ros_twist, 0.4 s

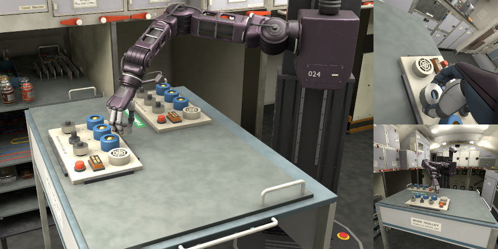R 386 -573 889, 0 0 -100, 93 -38 -1, 35, tips 13 14 104, 20 62 105, 5 62 105, -9 35 47, -18 35 43. Base. Camera 1551 -211 1438, -90 -14 -41, -16 99 0

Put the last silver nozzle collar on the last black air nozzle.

twist: {linear: {x: 0.002, y: -0.213, z: 0.012}, angular: {x: 0.00, y: -0.01, z: -0.66}}
gripper: {position: 0.021}
thumb: {thumb_x: 0.000, thumb_y: 0.000, thumb_z: 0.000}
index: {index_x: 0.000, index_y: 0.000, index_z: 0.000}
middle: {middle_x: 0.000, middle_y: 0.000, middle_z: 0.000}
ring: {ring_x: 0.000, ring_y: 0.000, ring_z: 0.000}
little: {little_x: 0.000, little_y: 0.000, little_z: 0.000}
cmd_vel: {linear: {x: 0.000, y: 0.000}, angular: {z: 0.000}}
